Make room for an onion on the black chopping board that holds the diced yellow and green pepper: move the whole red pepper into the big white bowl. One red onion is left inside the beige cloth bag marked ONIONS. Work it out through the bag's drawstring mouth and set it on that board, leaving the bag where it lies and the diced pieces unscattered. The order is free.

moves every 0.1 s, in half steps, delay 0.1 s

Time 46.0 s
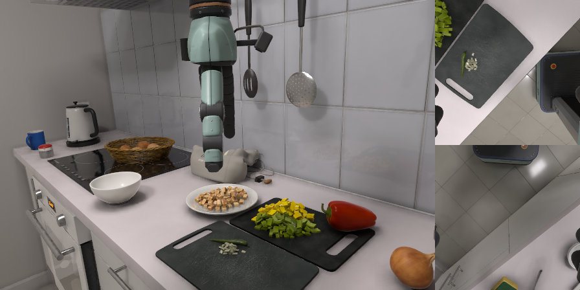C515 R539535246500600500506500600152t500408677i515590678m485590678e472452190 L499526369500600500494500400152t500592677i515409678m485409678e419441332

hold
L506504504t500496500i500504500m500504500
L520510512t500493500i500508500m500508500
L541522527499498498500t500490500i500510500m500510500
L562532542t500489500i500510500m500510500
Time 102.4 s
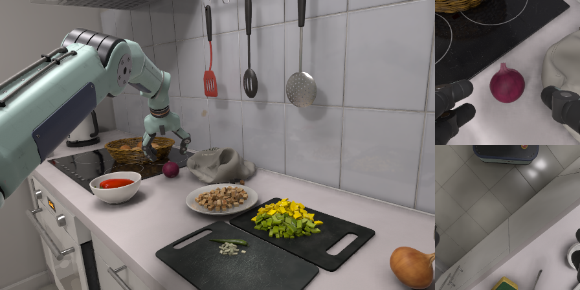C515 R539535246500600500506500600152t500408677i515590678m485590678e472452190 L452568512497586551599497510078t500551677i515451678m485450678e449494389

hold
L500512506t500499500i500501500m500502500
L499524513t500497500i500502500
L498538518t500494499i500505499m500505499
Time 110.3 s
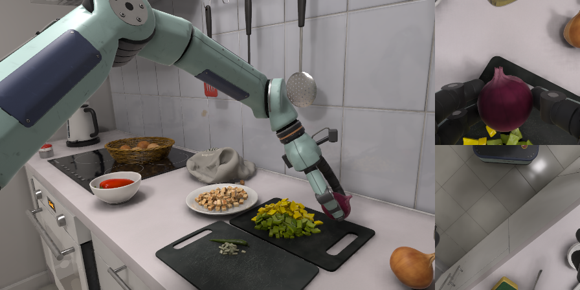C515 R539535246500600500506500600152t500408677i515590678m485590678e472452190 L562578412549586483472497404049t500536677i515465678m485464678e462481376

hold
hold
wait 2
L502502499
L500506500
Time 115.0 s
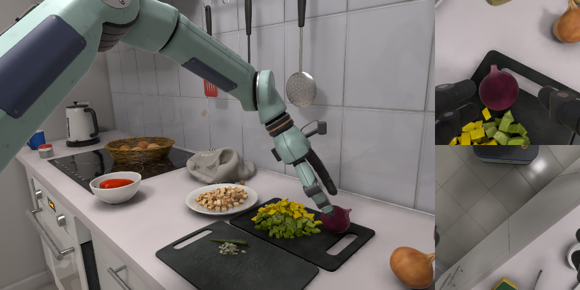C515 R539535246500600500506500600152t500408677i515590678m485590678e472452190 L555571410549586484472498404071t500547677i515454678m485454678e456474372

L446432444
L448438443
L454446447
L462458459
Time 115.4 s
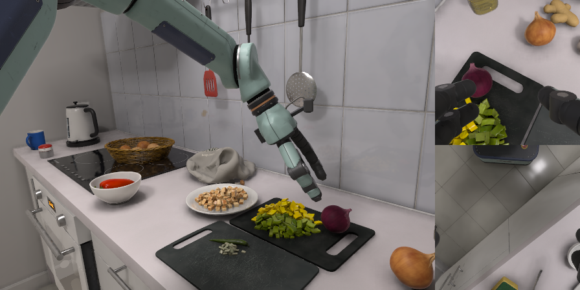C515 R539535246500600500506500600152t500408677i515590678m485590678e472452190 L544557399550585484472498404071t500547677i515454678m485454678e446460361

L474470472
L485484484
hold
hold
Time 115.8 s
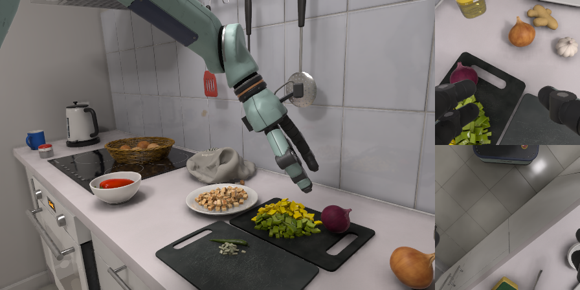C515 R539535246500600500506500600152t500408677i515590678m485590678e472452190 L538550393549585484472498404071t500547677i515454678m485454678e441453354

hold
hold
hold
hold
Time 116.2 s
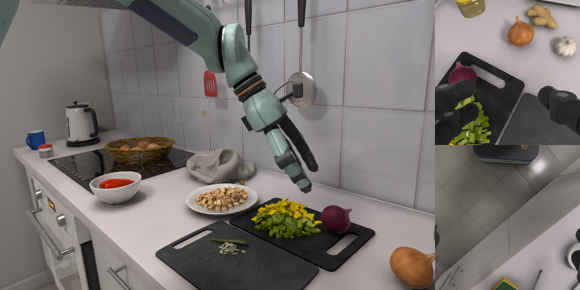C515 R539535246500600500506500600152t500408677i515590678m485590678e472452190 L538550393549586483472497404071t500547677i515454678m485454678e441453354

hold
hold
hold
hold
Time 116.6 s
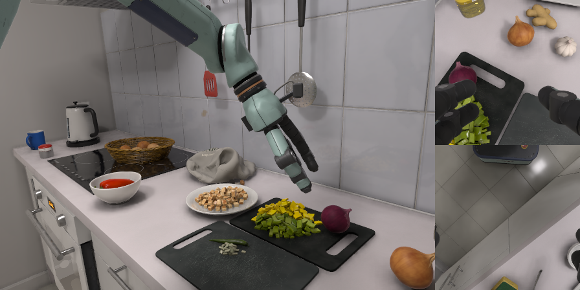C515 R539535246500600500506500600152t500408677i515590678m485590678e472452190 L538550393549586483472497404071t500547677i515454678m485454678e441453354

hold
hold
hold
hold
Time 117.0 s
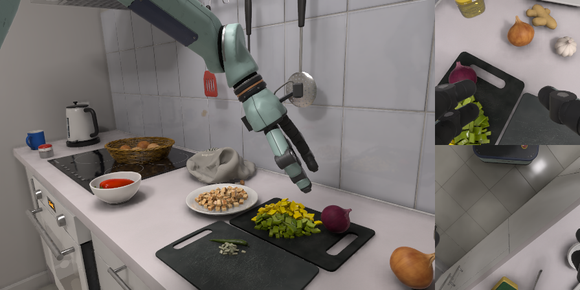C515 R539535246500600500506500600152t500408677i515590678m485590678e472452190 L538550393549586483472497404071t500547677i515454678m485454678e441453354

done
